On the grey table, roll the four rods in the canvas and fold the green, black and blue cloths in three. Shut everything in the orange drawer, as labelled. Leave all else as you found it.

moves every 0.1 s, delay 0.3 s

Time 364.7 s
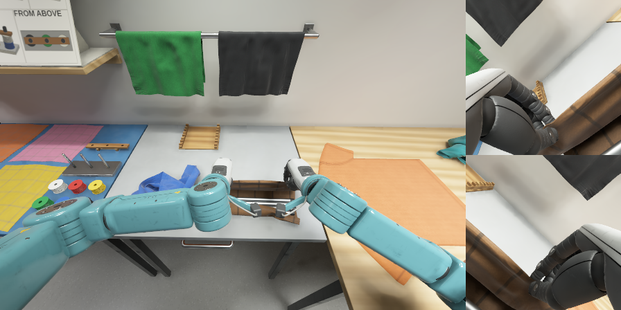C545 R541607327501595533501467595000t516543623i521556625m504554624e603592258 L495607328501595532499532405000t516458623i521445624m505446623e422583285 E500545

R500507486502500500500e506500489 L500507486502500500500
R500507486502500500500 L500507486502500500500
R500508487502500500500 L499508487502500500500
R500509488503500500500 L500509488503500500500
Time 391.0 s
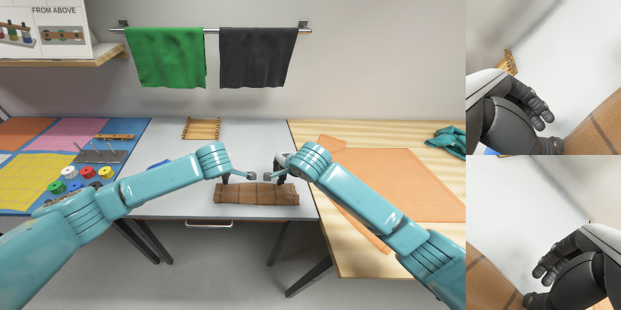C545 R538618340501600502501498600020t515529624i521564625m504564625e593590270 L494618341501600502499502400020t515470625i521435625m504435625e426580288 E500545

R500502479 L500501479
R500501481 L500502481
R500501488 L500501488
hold
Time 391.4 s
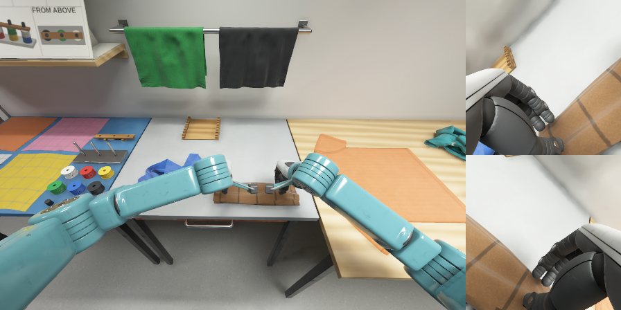C545 R538618331501600502501498600020t515529624i521564625m504564625e595592266 L494618332500600502499502400020t515470625i521435625m504435625e424582286 E500545

hold
hold
L500500500
hold
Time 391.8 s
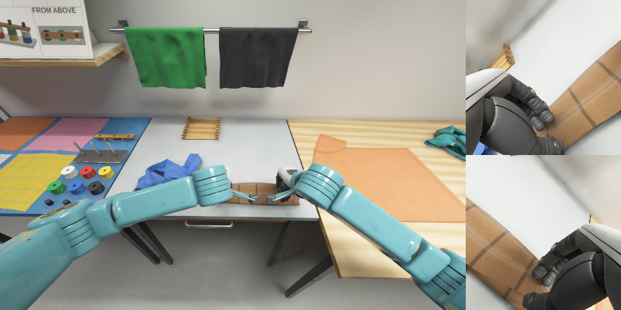C545 R538619326501600502501498600020t515529624i521564625m504564625e597593263 L494618327500600502500502400020t515470625i521435625m504435625e424584284 E500545

R499502498 L500503498
R499506494500500501500 L499506494500501499500
R499508493e505501494 L499508493
R500507496 L500507496
R500506499 L500507499
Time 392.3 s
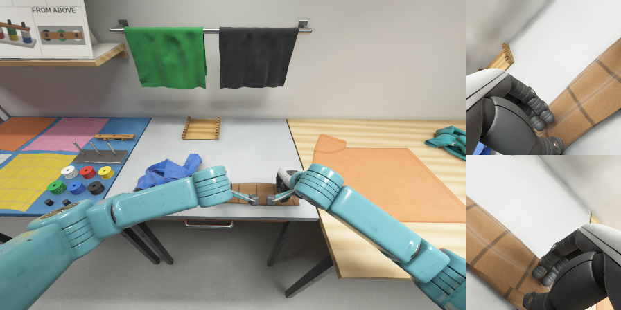C545 R538619326500600501501499600020t515529624i521564625m504564625e597593263 L494619326500600502499502400020t515470625i521435625m504435625e424584284 E500545

R500507500 L500506500
R500505501 L500505501
R500503503 L500503503
R500502505 L500502506
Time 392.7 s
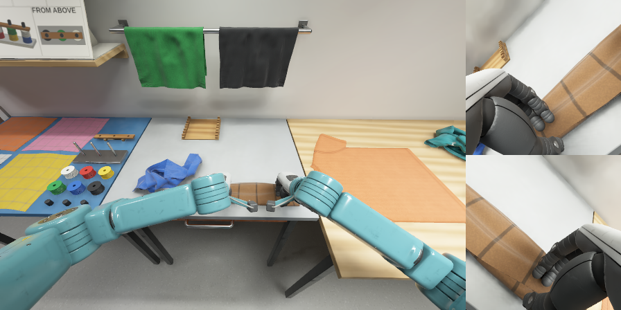C545 R538622324500600501501499600020t515529624i521564625m504564625e598594261 L494622324501600502499502400020t515470625i521435625m504435625e422586282 E500545

R500501507 L500501508e500496504
R500500508 L500501508
R500500508 L500501508
R500500508 L500500508
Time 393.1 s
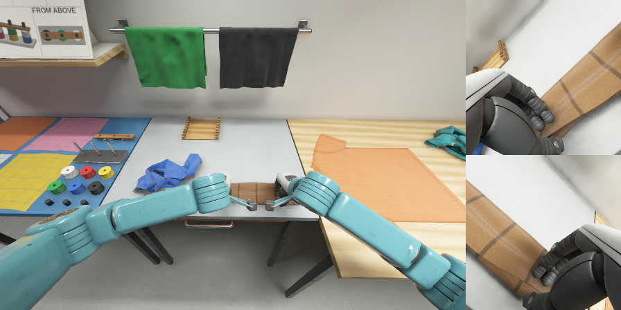C545 R538624326500600501501499600020t515529624i521564625m504564625e597594261 L494624326501600502499502400020t515470625i521436625m504435625e423586282 E500545

R500500508m500501501 L500501508
R500500509 L500501508
R500501508 L500501508
R500501508 L500501508
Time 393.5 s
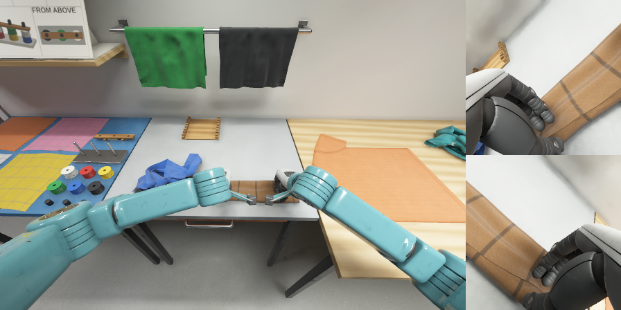C545 R538623329500600501501499600020t515529624i521564625m504564625e596594263 L494623330501600502499502400020t515470625i521436625m504435625e423585283 E500545

R500500508 L500500508m500500501
R500500508 L500500508
R501500508 L500500508i500500501
R500500508 L500501508
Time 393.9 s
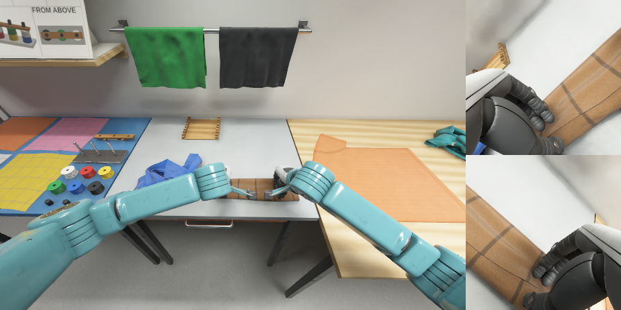C545 R538623332500600501501499600020t515529624i521564625m504564625e595593264 L494623333501600502499502400020t515470625i521436625m504436625e424584284 E500545

R500501508 L500501508
R500501508 L500501508i500499500
R500501508 L500501508i500498500
R500501508 L500501508
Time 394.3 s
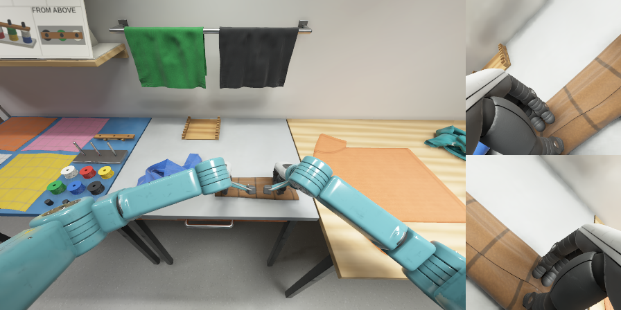C545 R538623336500600501501499600020t515529624i521564625m504564625e594593266 L494623337501600502499502400019t515470625i521437626m504436626e425583285 E500545

R500500508 L500501508m500499500
R500500509m500501500 L500501508t499500500i500499500
R500500509 L500502508
R500500508 L500502508i500500499
